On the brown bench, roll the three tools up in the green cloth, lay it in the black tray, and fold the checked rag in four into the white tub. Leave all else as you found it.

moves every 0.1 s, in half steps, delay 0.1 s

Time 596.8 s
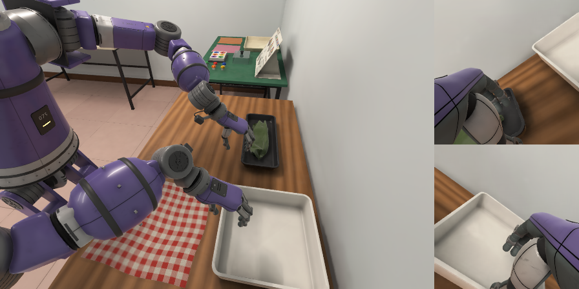C541 R505616317509600499598491484052t515513624i521580626m504580625r487581622e422565269 L516616382509600499402509515051t515486625i521420625m504420625r488420622e452544448

hold
hold
hold
R498500499i500501500r500501500 L499500498t500501500m500499500
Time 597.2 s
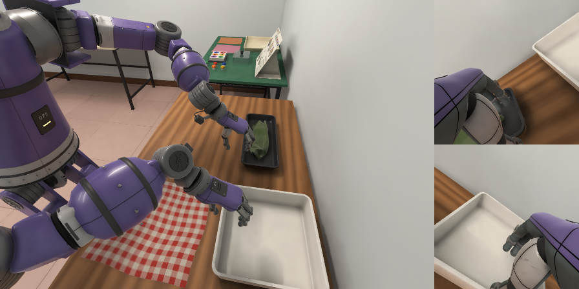C541 R506616317509600499598491484052t515513624i521580626m504580625r487581622e422565269 L516616382509600499402509515051t515486625i521420625m504420625r488420622e452544448

R490500494t500498500i500502500m500502500r500502500 L491500490500502500500t500503500i500498500m500497500r500498500
R479502485501500502500 L480502479501504502500
R459504470501502504500 L460504459501506504500t500502500r500498500
R439504459502502506500 L442504439502508506500
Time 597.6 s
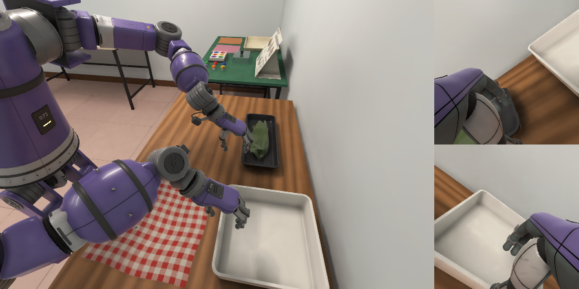C541 R502616315508600499598492484055t515512624i521582626m504582625r487582622e420565267 L513616378508600499402508517055t515488625i521418625m504418625r487418622e452544447

R427504452502502506500 L431504430502510506500e514508469
R419508448500504506500 L425506425500510506500e517508462
R413510449500504506500 L420510429502510506500e514514459
R412512458502502508500 L414516437502510506500e510520460
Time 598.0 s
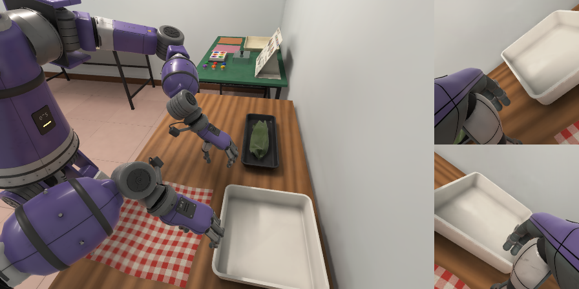C541 R485618304504600499598496482056t515512624i521582626m504582625r487582622e408564256 L497618363504600499403504524056t515488625i521418625m504418625r487418622e455546441

R403522471 L406524453502508506500e504526470
R399532486501502504500 L402530475501506504500e495534483
R401536502 L402536498e489538497
R402542514 L402542512e483542505
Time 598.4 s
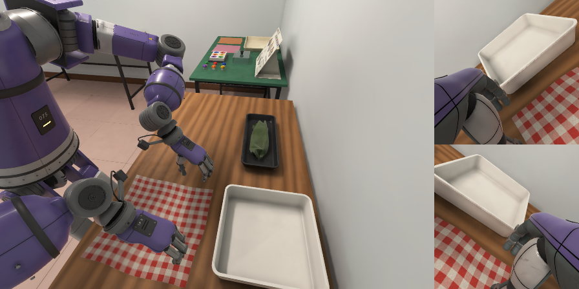C541 R464623298501600500598499480056t515512624i521582626m504582625r487582622e392561247 L476623354501600500404500530056t515488625i521418625m504418625r487417622e456552434

R412546518 L411544516e481544505
R424544517 L423544515e480540501
R447536510 L447538510
R471528506 L471528506
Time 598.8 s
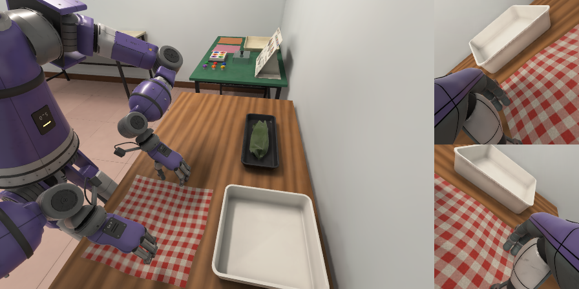C541 R447631302501600500598499480056t515512624i521582626m504582625r487582622e382563245 L460631357501600500404501529056t515488625i521418625m504418625r487417622e452561435

R490516503 L490514503
R498504501
R500500500 L500500500
hold
Rt500504500i500497500m500497500r500497500 L500502500t500497500i500503500m500503500r500503500
R501506498t500506500i500495500m500495500r500495500 L502508499t500495500i500505500m500505500r500505500
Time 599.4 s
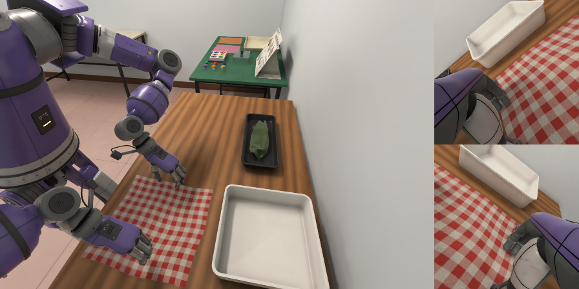C541 R443635302500600500598500480056t515512624i521582626m504582625r487582622e380564245 L456635358500600500404500530056t515489625i521418625m504418625r487417622e450564435

R502514493i500495500 L501514498t500495500i500505500r500505500
R504522491t500504500i500495500m500495500r500495500 L503522495t500496500i500505500m500505500r500505500
R505526488t500504500i500495500m500495500r500495500 L503526495t500496500i500505500m500505500r500505500
R503524489i500494500m500495500r500495500 L503522497t500496500i500505500m500505500r500506500
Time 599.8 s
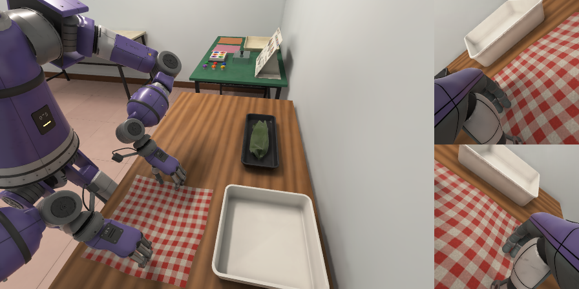C541 R443637301500600500598500480046t515517624i521577626m504578625r487578622e380564246 L456637357500600500404500530047t515484625i521423625m504422625r488422622e450566434

R502516491t500503500i500495500m500495500r500495500 L501516498t500496500i500504500m500505500r500506500
R501508496t499503500i500494500m500495500r500495500 L501510498t500496500i500504500m500505500r500506500
Rt499503500i500494500m500495500r500495500 Lt500495500i500504500m500505500r500506500
Rt499504500i500494500m500495500r500495500 Li500504500m500505500r500506500
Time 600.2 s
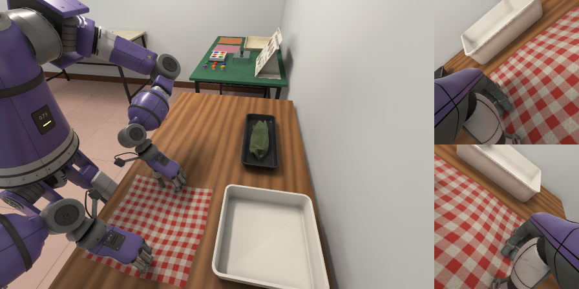C541 R444641299501600500598500480035t516520624i521570626m504571625r487571622e379565246 L456641356500600500404500530037t514481625i521429625m504429625r488430622e449567433

Rt500504500i500494500m500495500r500495500 Lt501494500i500504500m500505500r500506500
Rt500504500i500494500m500495500r500495500 Lt501494499i500504500m500505500r500506500
Rt500504500i500494500m500495500r500495500 Lt501493499i500504500m500505500r500506500
Rt500505500i500494500m500495500r500495500 Lt501494500i500504500m500505500r500506500
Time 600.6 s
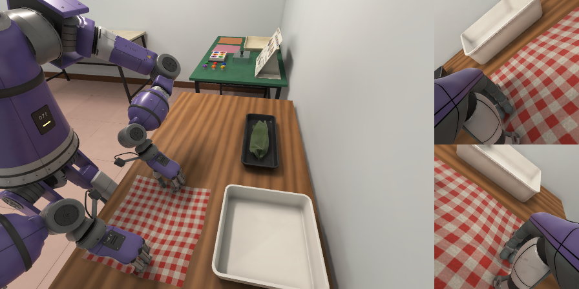C541 R444641299500600500598500480027t515523624i521564626m504565625r487565622e379565246 L456641356500600500404500530029t514478625i521433625m504434625r488436622e449567433

Rt500505500i500494500m500495500r500495500 Li500504500m500504500r500506500
Rt500505500i500494500m500495500r500495500 Lt500496500i500504500m500504500r500506500
Rt500505500i500493500m500495500r500494500 Lt500495500i500504500m500505500r500506500
Rt500505500i500493499m500495500r500494500 Lt500494500i500504500r500506499
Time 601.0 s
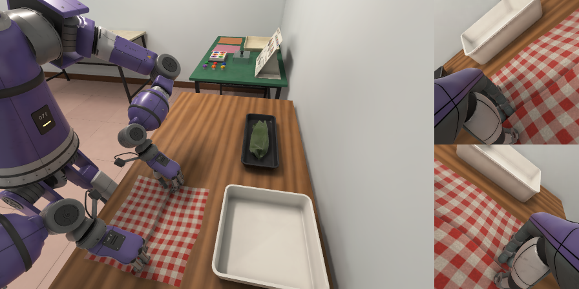C541 R444641299501600500598499480014t515528624i521556626m504558625r487559622e379565246 L456641356500600500404500530018t515472624i521439625m504440625r487445622e449567433

Rt500505500i500493498m500495500r500494500 Li500504500m500505500r500506499
Rt500506500i500494498m500495500r500494500 Lt501494500i500504500m500505500r500505500
Rt500506500m500495500r500494500 Lt501494500i500504500m500505500
Rt500506500m500495500 Lt501494500i500504500m500505500
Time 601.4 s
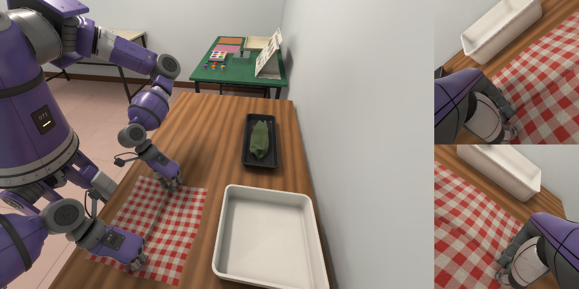C541 R444641299500600500598500480003t515533625i521548625m504553625r487552622e379565246 L456641356500600500404500530008t514468625i521444625m504446625r487452622e449567433

Rt500504499i500499500m500497500 Lt501493500i500505500m500505500
Rt501518494i499492497m500495497 Lt500493500i500505500m500505500
Rt504533486i498482492m501491495 Lt501498499i500506499
Rt506543477i497476487m501488493 Lt501493498i500503499m500502499
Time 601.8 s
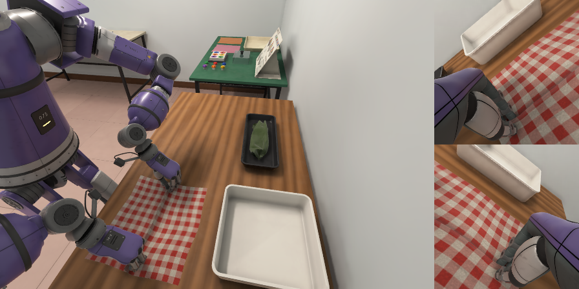C541 R444641299500600500598500480000t515534625i521549625m504549626r487547622e379565246 L456641356500600500405500530000t514464626i521448626m504451626r487453622e449567433

Lt502476491i499512495m501507496
Lt505461483i498518491m502510494
Lt506454475i497522488m502513493
hold
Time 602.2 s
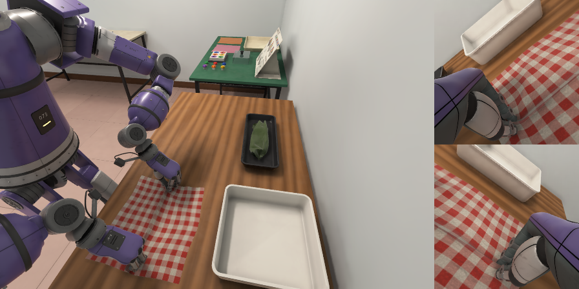C541 R444641299500600500598500480000t515536625i521549625m505549626r487547622e379565246 L456641356500600500404500530000t515464625i522451625m503452625r487453622e449567433

hold
Lt506457476i497524487
hold
hold
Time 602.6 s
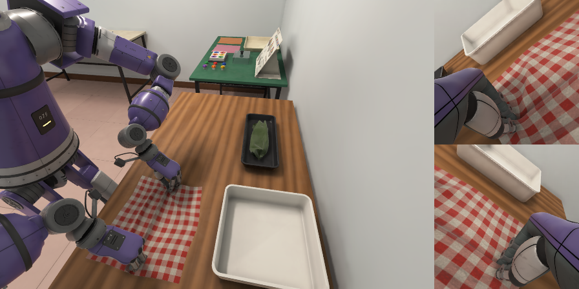C541 R444641299500600500598500480000t515536625i521549625m505549626r487547622e379565246 L457641356500600500404500530000t515461625i521449626m503453625r487453622e449567433

hold
hold
R503492497 L502494501e504492501
R506478498499500498500 L504480501499500498500e507486502
R510456497498500492500 L510456499498500492500e510480506
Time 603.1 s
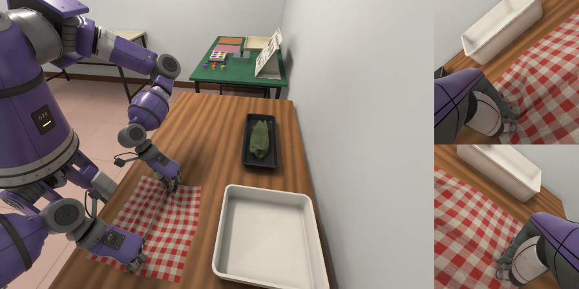C541 R444641299500600500598500480000t515536625i521549625m505550626r487547622e380565246 L456641356500600500404500530000t515460625i522449626m503452626r487453622e449567433

R510442497497500490500 L510442497497500490500e510476508
R508452500498500494500 L510452497498500492500e508480506
R508468500499500496500 L508466498e505486505
R504486499 L504486499e504494501
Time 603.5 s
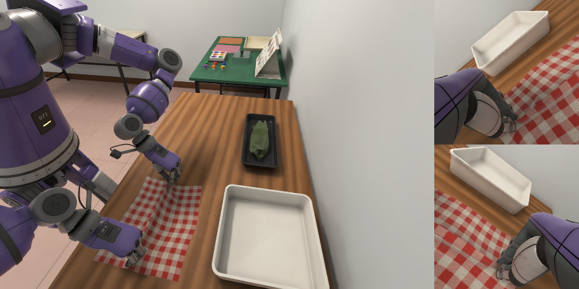C541 R446630299506600499598494480000t515536625i521549625m505550626r487547622e379561244 L459630356506600498405506530000t515460625i522450626m503452626r487453622e451562434

L500496500
hold
R500500500
L500500500499500498500
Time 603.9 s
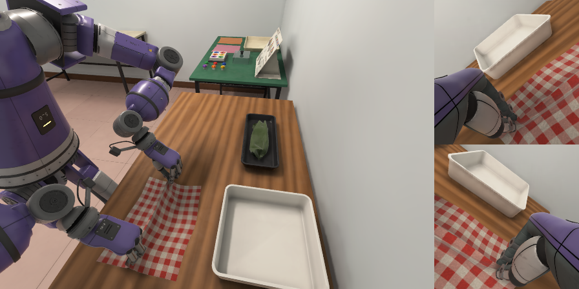C541 R447628299507600499598493480000t515536625i521549625m505550626r487547622e379560244 L459628355506600498405506529000t515460625i522450626m503452626r487453622e452562434

R509494502499496498500 L502494501
R518486503499492496500 L504486505499496496500
R535472507498488492500 L507472511498492492500
R553458510499480488500e520486497 L508460514497490490500
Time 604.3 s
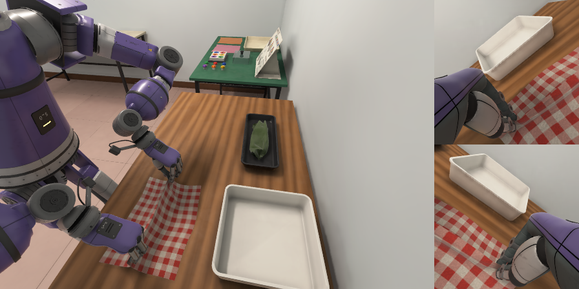C541 R449627299508600499598492483000t515536625i521549625m505550626r487547622e380560243 L460627356508600498404509528000t515460625i522450626m503452626r487453622e452561435

R564448515501474487500e526480497 L513448517497488488500
R571446518500472485500e529482498 L515446519496484487500
R578450518500470485500 L515452519498482486500
R578458520501470487500 L515460517499482488500
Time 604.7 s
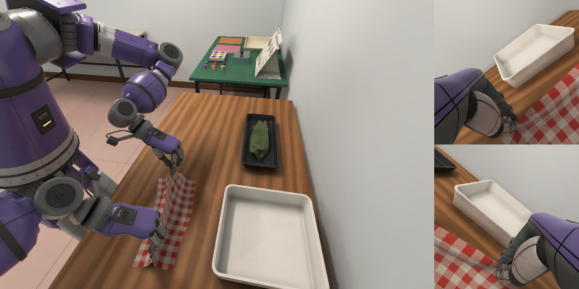C541 R461618302516599500599484498000t515536625i521549625m505550626r487547622e385557243 L462618359516599496403516521000t515460625i522450626m503452626r487453622e452559437

R579464522503468487500 L516464512499482488500e508494490
R577470522503468489500 L516470512499480488500e508496485
R570474522502472491500 L515474510499482490500
R561478518502476491500 L513478509500484492500
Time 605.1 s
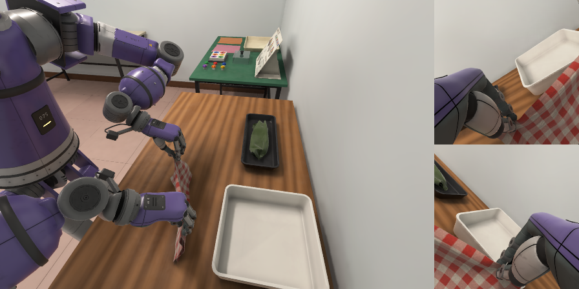C541 R480608308525597507594474524000t515536625i521549625m505550626r487547622e394555245 L466608363526596498404526505000t515460625i522450626m503452626r487453622e453558436

R543486513502482493500 L508488506501488496500
R527492507501490496500 L505492503501492498500
R511498501502496499500
hold
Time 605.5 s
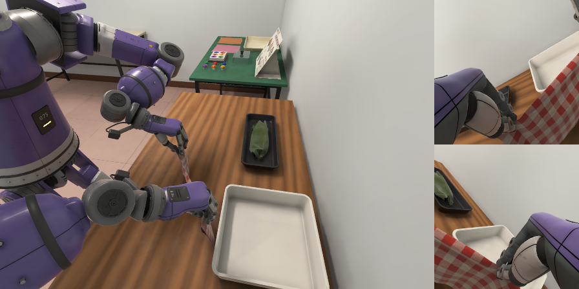C541 R490605311528595511588469536000t515536625i521549625m505550626r487547622e401553247 L468605364530595501405530496000t515460625i522450626m503453626r487453622e454558434

hold
hold
R500500500
hold
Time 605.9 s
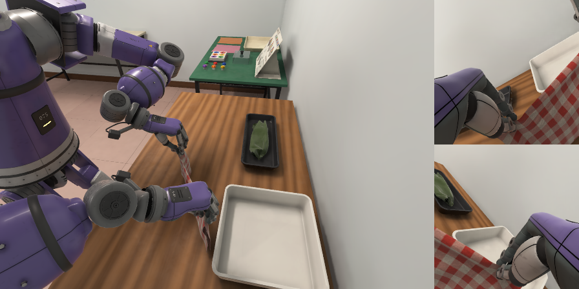C541 R491604311528595512588469536000t515536625i521549625m505550626r487547622e401553247 L469604364530595501405530496000t515460625i522450626m503453626r487453622e454558434

hold
hold
hold
hold
